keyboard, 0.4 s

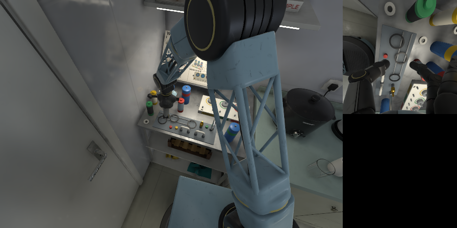R -17 744 571, 4 99 13, 14 -13 98, 52, tips 0 -39 176, 30 125 157, 0 36 178, -30 125 157. Base. Camera 1674, 0 81 59, 100 0 0

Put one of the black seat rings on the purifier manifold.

> a41 f47 i1 e5 j1
